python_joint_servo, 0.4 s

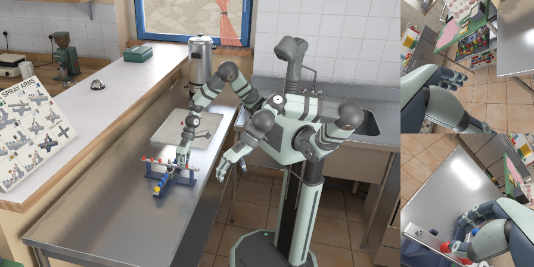R joints 144 -9 -18 120 -41 5 -32, 482 -157 123, 0 0 -100, 82 58 0, 21, tips 13 22 104, 20 56 105, 5 56 105, -8 34 56. L joints 167 39 38 102 60 -24 -34, 492 269 354, 0 0 -100, -100 0 0, 81, tips 13 10 103, 18 -89 104, 3 -89 105, -11 -90 102. Torso joints 730. Base. Camera 975 1040 1005, -38 -79 -49, -90 43 0
right.servo_j([2.519, -0.164, -0.316, 2.089, -0.714, 0.084, -0.553])
right.gripper.move(0.021)
right.move_thumb(0.013, 0.022, 0.104)
right.move_index(0.020, 0.056, 0.105)
right.move_middle(0.005, 0.056, 0.105)
right.move_ring(-0.008, 0.034, 0.056)
left.servo_j([2.906, 0.674, 0.662, 1.788, 1.039, -0.420, -0.586])
left.gripper.move(0.081)
left.move_thumb(0.013, 0.010, 0.103)
left.move_index(0.018, -0.089, 0.104)
left.move_middle(0.003, -0.089, 0.105)
left.move_ring(-0.011, -0.090, 0.102)
torso.move(0.730)
base.move(0.000, 0.000, 0.000)

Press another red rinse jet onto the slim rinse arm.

right.servo_j([2.558, -0.142, -0.345, 2.121, -0.732, 0.057, -0.590])
right.move_thumb(0.012, 0.022, 0.105)
right.move_index(0.020, 0.057, 0.106)
right.move_middle(0.005, 0.057, 0.105)
left.servo_j([2.913, 0.675, 0.664, 1.792, 1.043, -0.422, -0.585])
